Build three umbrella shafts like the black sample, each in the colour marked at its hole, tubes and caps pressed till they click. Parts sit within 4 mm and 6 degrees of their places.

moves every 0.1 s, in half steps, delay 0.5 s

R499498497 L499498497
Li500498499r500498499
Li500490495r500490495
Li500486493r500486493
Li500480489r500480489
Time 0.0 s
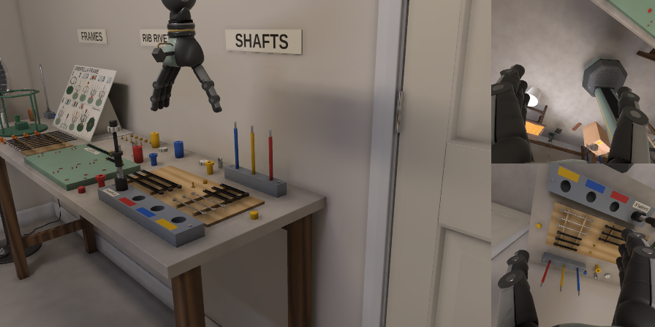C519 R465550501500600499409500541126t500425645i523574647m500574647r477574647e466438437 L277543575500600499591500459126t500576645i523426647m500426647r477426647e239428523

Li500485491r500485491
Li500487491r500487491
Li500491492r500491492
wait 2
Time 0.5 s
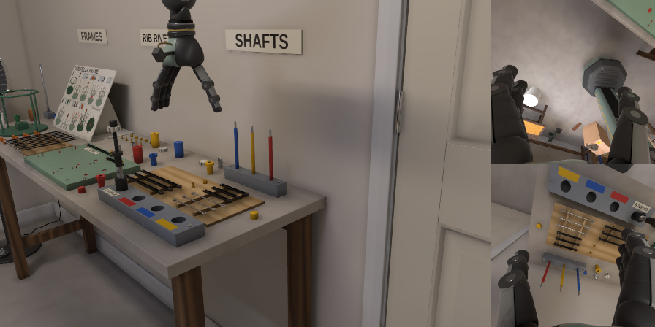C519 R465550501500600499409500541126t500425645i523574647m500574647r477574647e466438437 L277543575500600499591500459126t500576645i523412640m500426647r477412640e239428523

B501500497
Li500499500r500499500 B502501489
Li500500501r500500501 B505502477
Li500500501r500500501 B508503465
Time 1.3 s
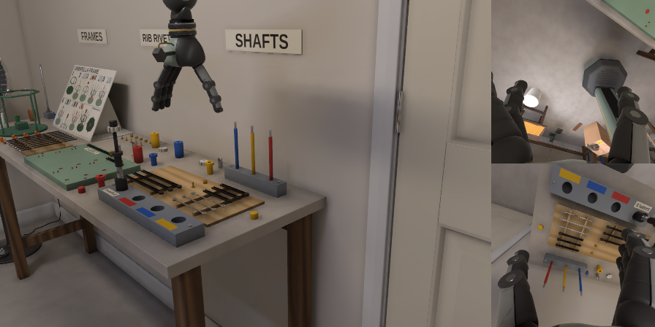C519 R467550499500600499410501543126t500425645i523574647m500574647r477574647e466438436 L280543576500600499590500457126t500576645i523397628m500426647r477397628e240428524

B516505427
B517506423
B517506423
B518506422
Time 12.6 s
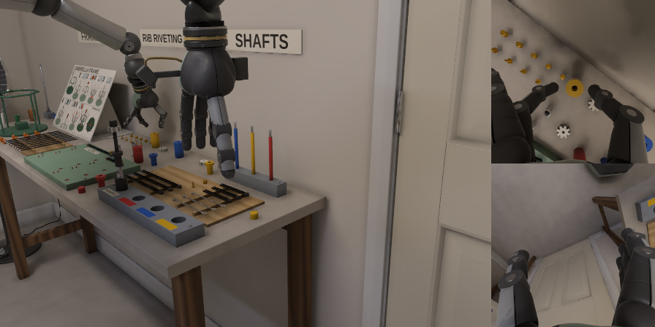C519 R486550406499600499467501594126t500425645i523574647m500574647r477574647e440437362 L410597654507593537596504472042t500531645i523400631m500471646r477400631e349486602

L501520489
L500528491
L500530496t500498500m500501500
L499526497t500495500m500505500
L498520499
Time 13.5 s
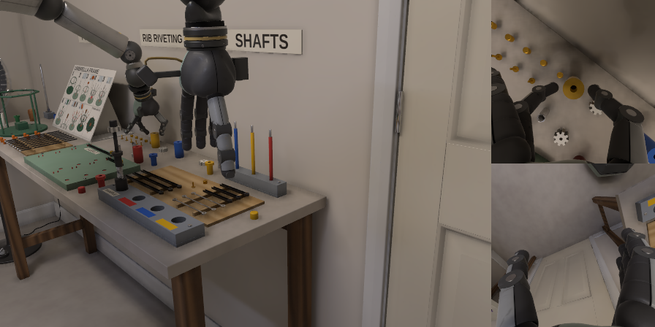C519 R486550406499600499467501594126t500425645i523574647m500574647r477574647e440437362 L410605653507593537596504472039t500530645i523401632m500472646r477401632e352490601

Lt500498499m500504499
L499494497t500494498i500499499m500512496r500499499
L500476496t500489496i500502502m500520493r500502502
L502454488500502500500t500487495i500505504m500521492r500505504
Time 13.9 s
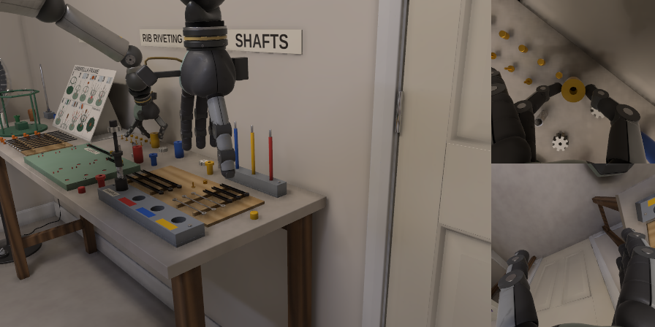C519 R486550406499600499467501594126t500425645i523574647m500574647r477574647e440437362 L410607653507593537596504472030t500525645i523401632m500477646r477401632e353491601

L506436464500504500500t500486495i500506505r500506505
L510424441500504500500i500506505m500520492r500506505
L515424424500504500500i500505504r500505504
L517432416502506501500e490472501
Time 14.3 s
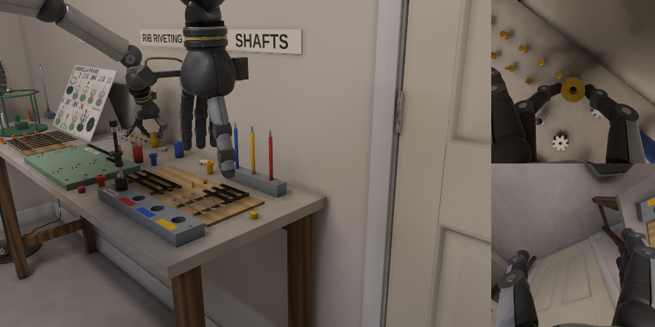C519 R486550406499600499467501594126t500425645i523574647m500574647r477574647e440437362 L410606653507593537596504472026t500523645i523401633m500479646r477401633e352491601

L521440409500506500500
L522444407499506502500
L521450404499508502500
L522450403500508500500
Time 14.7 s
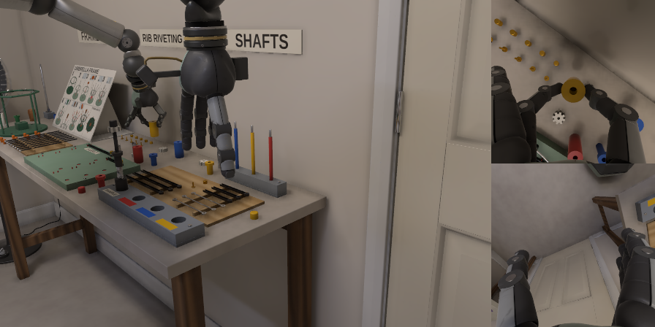C519 R486550406499600499467501594126t500425645i523574647m500574647r477574647e440437362 L412592644508592537595504470025t500523644i523408638m500480646r477408638e346485602

L521454402500508500500
L521456400500508500500i500500499r500500499e547476494
L522458398499508502500
L522460398499508502500e565464486
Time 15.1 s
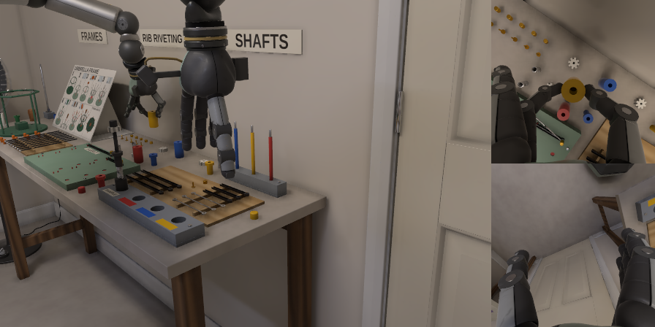C519 R486550406499600499467501594126t500425645i523574647m500574647r477574647e440437362 L417580625510592537594504465025t500523644i523411640m500480646r477411640e343480603

L523464396499508502500e572454481
L522466398500508500500e580444471
L521468397500508500500e586436461
L522470395500508500500e589436451
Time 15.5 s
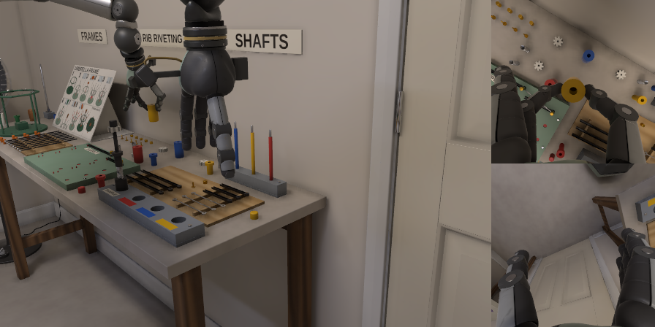C519 R486550406499600499467501594126t500425645i523574647m500574647r477574647e440437362 L423569601512592537591504459025t500523644i523414642m500480646r477414642e352475602

L522472395499508502500e586436445
L522476395497510501500e584438432
L523478396498510499500e579446427
L522480398500508500500e577466428
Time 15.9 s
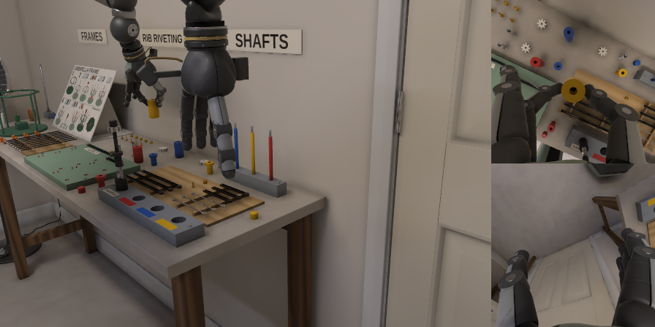C519 R486550406499600499467501594126t500425645i523574647m500574647r477574647e440437362 L427563582514592536589504454025t500523644i523416643m500480646r477416643e363467598

L522484395499508502500e575464416
L522488398499508502500e568466412
L523490396500510500500e564480414
L523494394498510499500e556482408
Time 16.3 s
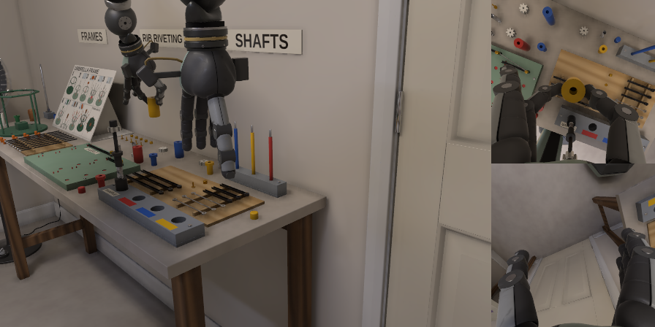C519 R486550406499600499467501594126t500425645i523574647m500574647r477574647e440437362 L433557557517592535585504447025t500523644i523416643m500480646r477416643e386450582

L522500395498508499500e549478399
L522504395500508500500
L522510398500508500500
L523518401498508499500
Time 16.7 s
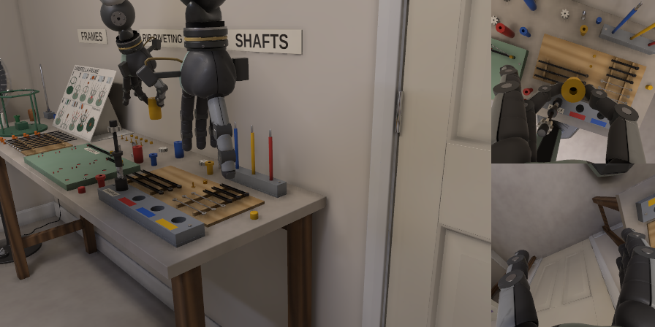C519 R486550406499600499467501594126t500425645i523574647m500574647r477574647e440437362 L438554537518592534582505443025t500523644i523416643m500480646r477416643e398444567

L522528403498508499500
L520536406498508499500
L518550409500508500500e531544412
L516560417500508500500e527556419
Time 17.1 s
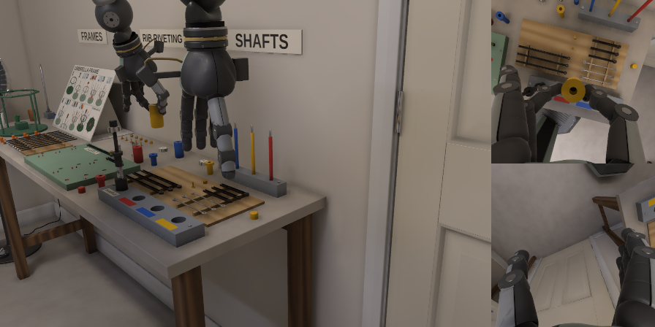C519 R486550406499600499467500594126t500425645i523574647m500574647r477574647e440437362 L444555511520592533578505437025t500523644i523416643m500480646r477416643e412442541

L514574430498506499500e525574434
L512584445498506499500
L509594459499506497500e517592457
L505592475499506497500e513596477
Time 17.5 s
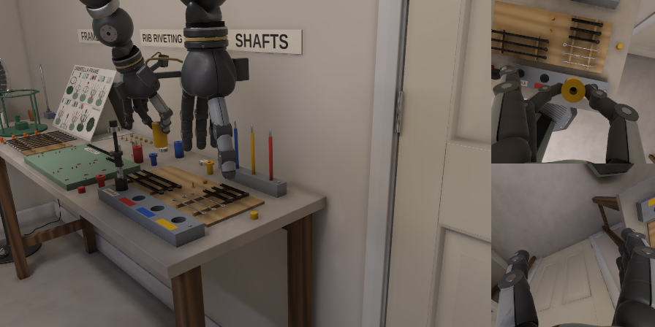C519 R486550406499600499467500594126t500425645i523574647m500574647r477574647e440437362 L449562492522593531575505433025t500523644i523416643m500480646r477416643e418448527

L500578488e508586490
L499556497500504500500e505566503
L497528501e501538503
Le500514500
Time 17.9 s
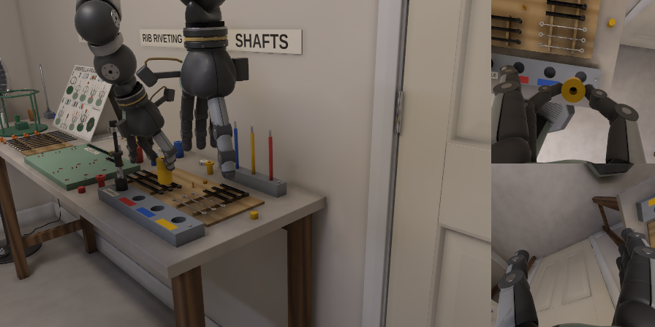C519 R486550406499600499467500594126t500425645i523574647m500574647r477574647e440437362 L452579477523593530571505430025t500523644i523416643m500480646r477416643e423462512

hold
hold
hold
hold
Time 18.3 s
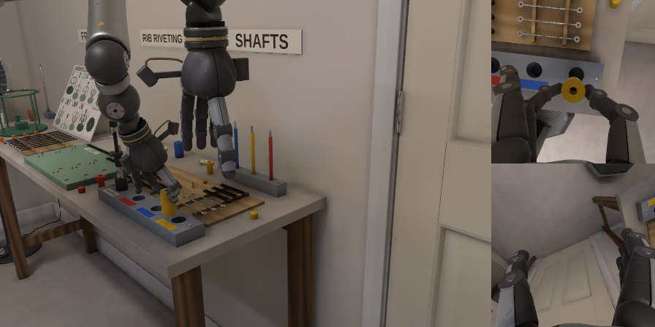C519 R486550406499600499467500594126t500425645i523574647m500574647r477574647e440437362 L453595474524593529569505428025t500523644i523416643m500480646r477416643e425480509

L498498503
L497498505
hold
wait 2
L506498506
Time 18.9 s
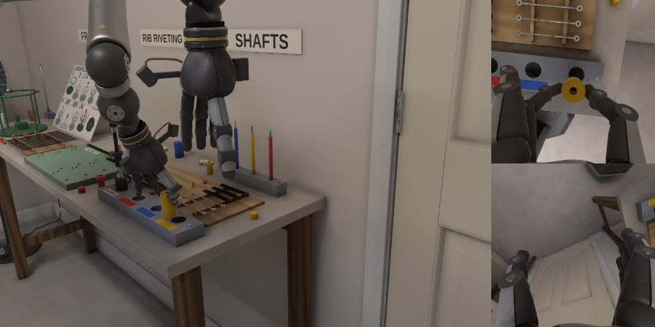C519 R486550406499600499467500594126t500425645i523574647m500574647r477574647e440437362 L453595474524592529569505428025t500523644i523416643m500480646r477416643e425481509

L515500511
L517502514
L514506512
L508514507
L502524501e499532502
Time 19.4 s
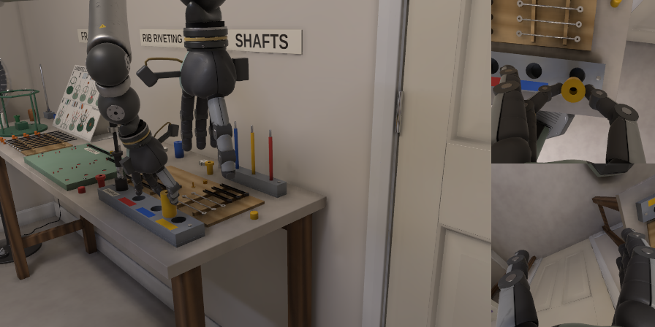C519 R486550406499600499467500594126t500425645i523574647m500574647r477574647e440437362 L453595475524593529569505428025t500523644i523416643m500480646r477416643e425481510

L498528499e498544508
L497528501t500490497i500496498m500516494r500496498e497538505
L496524503t500497499i500499499m500505498r500499499e497530501
L496520503t500501500i500501500m500499500r500501500e497526501
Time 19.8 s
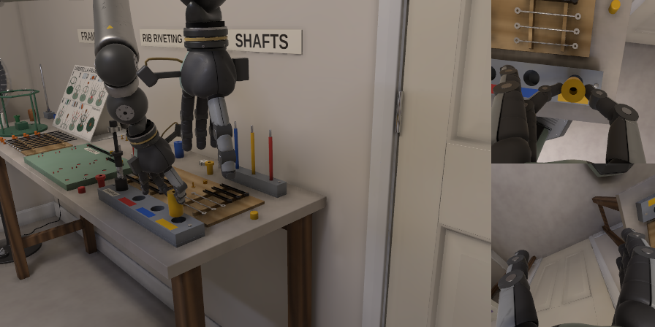C519 R486550406499600499467500594126t500425645i523574647m500574647r477574647e440437362 L457596477524592529569505428025t500523644i523416643m500480646r477416643e425482511

L497510501i500501501r500501501
Lt500501500i500503502r500503502
Lt500501500m500499500
Lt500503500i500497498m500497500r500497498
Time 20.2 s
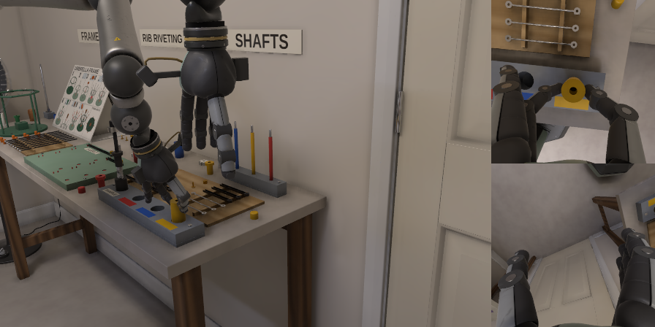C519 R486550406499600499467500594126t500425645i523574647m500574647r477574647e440437362 L457602477524593529569505428025t500523644i523416643m500480646r477416643e425489512

Lt500506500i500490494m500494500r500490494
L497496501
L497478501t500503500i500490493r500490493e500498512
L498454503t500498500i500487490m500502500r500487490
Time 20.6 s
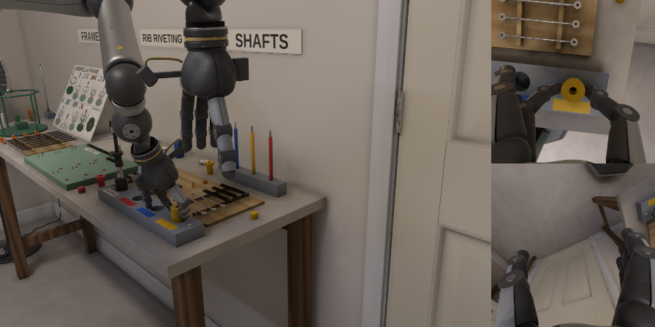C519 R486550406499600499467500594126t500425645i523574647m500574647r477574647e440437362 L457605477524592529569505428029t500524644i523417644m500478646r477417643e425492512

L506428515t500494500m500505500
L515412527500502500500t500491500e505428528
L526414544t500496500m500505500e500418537
L536422559500504500500t500496500m500505500e495426545
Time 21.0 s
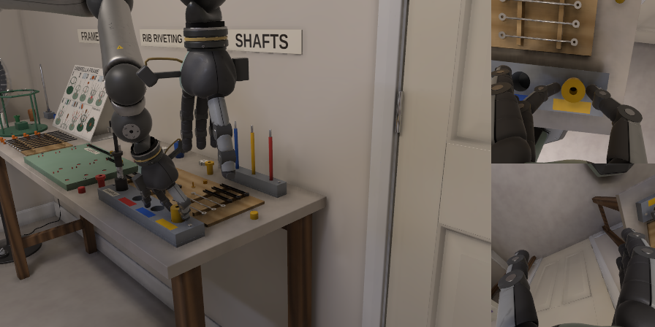C519 R486550406499600499467500594126t500425645i523574647m500574647r477574647e440437362 L457604477524592529569505428037t500529645i523410640m500473646r477410640e425492512

L544432573502504501500t500497500
L546442578502504501500t500498500
L549450580500504500500t500493498i500502501m500509497r500502501
L550456583500504500500t500499500i500500499m500501500r500500499
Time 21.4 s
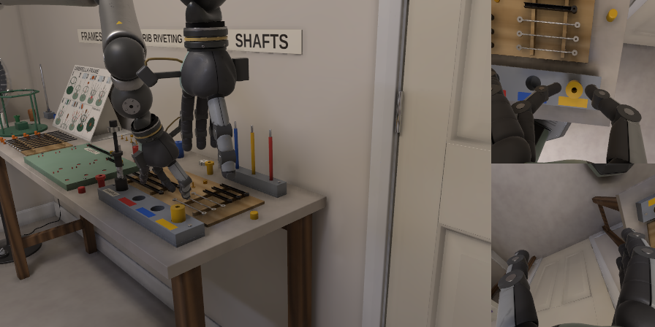C519 R486550406499600499467500594126t500425645i523574647m500574647r477574647e440437362 L460589481525592529568505427029t500524645i523398630m500477646r477398630e425478519

L552460588502504501500t500497499i500501500m500505498r500501500
L554466587502504501500t500501501i500498498m500497501r500498498
L554470587502504501500t500498500i500499500m500503500r500499500
L554474587500504500500t500494498i500501501m500509497r500501501e489502535
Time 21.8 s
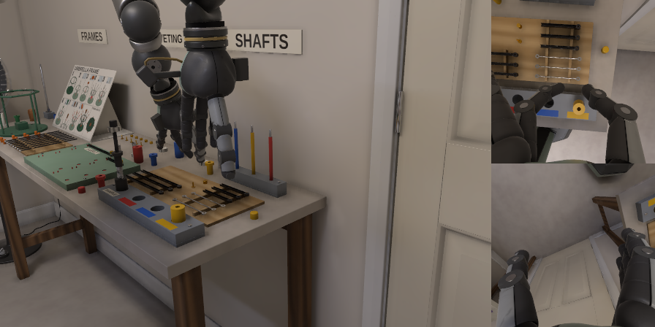C519 R486550406499600499467500594126t500425645i523574647m500574647r477574647e440437362 L469576494525592529566506425023t500521645i523398630m500481646r477398630e424469529

L557478591500504500500t500501501i500499500m500498501r500499500
L554486592500504500500
L553494589501504498500
L550502583
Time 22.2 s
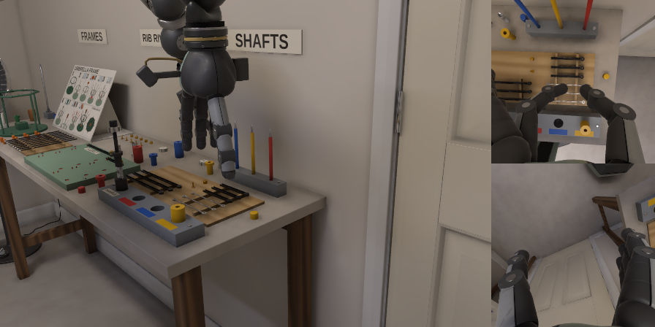C519 R486550406499600499467500594126t500425645i523574647m500574647r477574647e440437362 L482567515525592529564507423016t500519644i523399629m500484645r477399629e420463542

L537512562501502498500
L523520540
L508514518
hold
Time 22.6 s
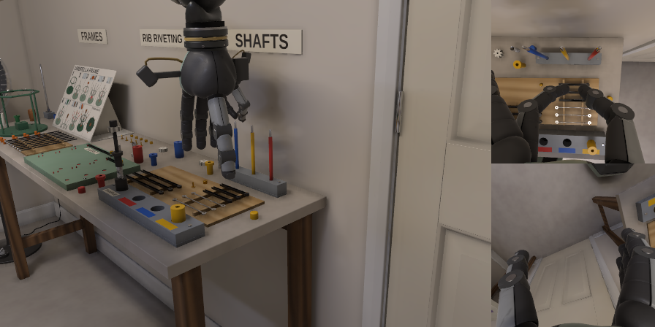C519 R486550406499600499467500594126t500425645i523574647m500574647r477574647e440437362 L495564534525593528561507421016t500518645i523397629m500484646r477397629e418465547

hold
L496498500500500500500
hold
hold
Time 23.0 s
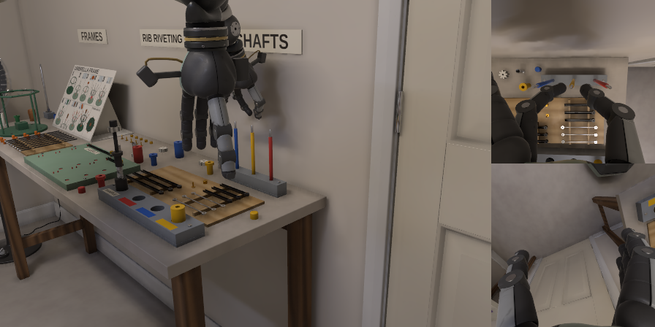C519 R486550406499600499467500594126t500425645i523574647m500574647r477574647e440437361 L503567546526592528560507421019t500519645i523397629m500482646r477397629e419469547

hold
hold
hold
L496498500
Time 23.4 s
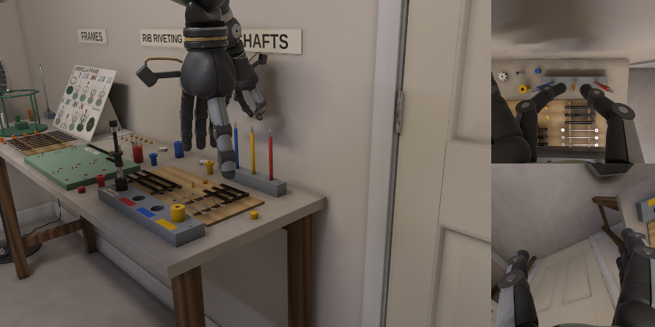C519 R486550406499600499467500594126t500425645i523574647m500574647r477574647e440437361 L502567546526592528560507421019t500519645i523397629m500482646r477397629e419469547

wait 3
L487514499
L479530497
L483540497
L493542501
L497544501e506546494
